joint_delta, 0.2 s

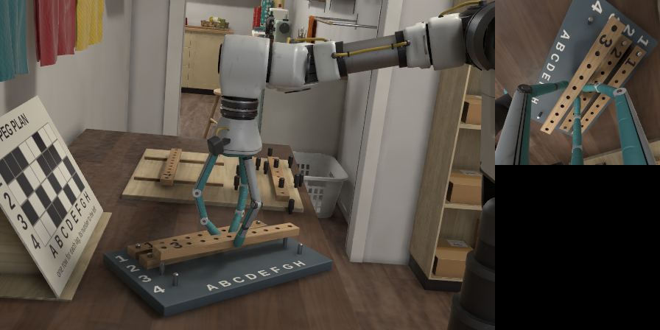R joints 76 15 -82 107 75 -98 140, 502 79 62, 0 0 -100, 64 -77 0, 28, tips 0 -27 199, 12 9 199, -17 9 198. Torso joints 332. Base. Camera 471 1026 453, 1 -96 -27, -100 -3 9

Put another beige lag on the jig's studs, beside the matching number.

R499500499498499502495485t500509498i497489497m500497499 B500500500
